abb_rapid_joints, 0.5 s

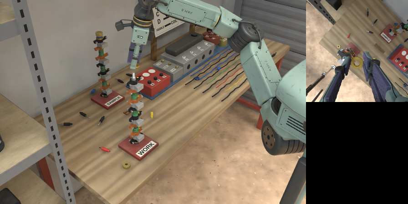R joints 30 117 -72 79 -67 99 5, 753 174 1108, 14 16 -98, 79 -61 2, 31. Torso joints 613. Base. Camera -54 735 1674, 62 -50 -61, -63 -78 0
MoveAbsJ [30.1,117.1,-72.0,79.1,-67.1,98.7,4.9], vmax, fine, tool0;
g_MoveTo 30.8;
Set_torso [612.8];
Set_base [0.0,0.0,0.0];

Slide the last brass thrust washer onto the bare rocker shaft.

MoveAbsJ [27.4,116.0,-68.2,81.6,-69.0,101.8,13.0], vmax, fine, tool0;
g_MoveTo 25.3;
Set_base [0.0,0.2,0.0];
